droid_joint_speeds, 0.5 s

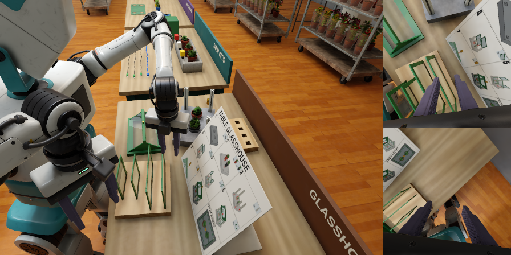R joints 146 53 -110 125 130 -94 101, 301 -209 302, 0 0 -100, -57 -82 0, 72. L joints 120 27 -111 110 -68 79 -19, 393 100 177, 1 6 -100, 100 -8 0, 35. Torso joints 391. Base. Camera 522 -442 768, -8 75 -66, 99 13 3

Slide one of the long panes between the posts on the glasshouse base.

[0.00, 0.00, 0.00, 0.00, 0.00, 0.00, 0.00, 0.44, -0.01, -0.23, -0.04, -0.02, 0.03, -0.24, 0.70, 0.72, 0.000, 0.000, 0.000, 0.000]
